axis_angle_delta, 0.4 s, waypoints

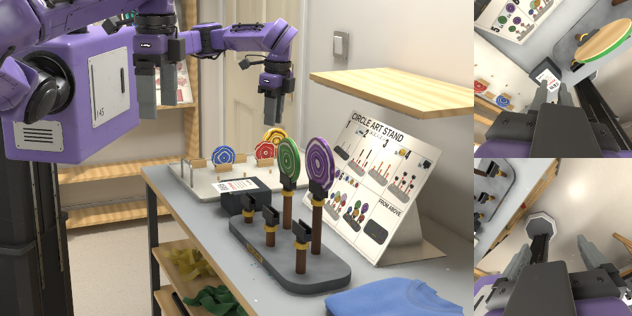R 336 -255 429, 0 0 -100, 0 -100 0, 94. L 441 284 279, -7 3 -100, -33 -94 0, 24. Base. Camera 707 -1243 665, -22 93 -30, 97 23 0

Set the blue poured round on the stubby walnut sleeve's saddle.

right position: 0.0 0.0 0.0; rotation: -0.75 -0.66 0.01 0.1
left position: -7.0 11.0 -4.8; rotation: -0.01 -0.04 1.00 17.5
base: 0.0 0.0 0.0
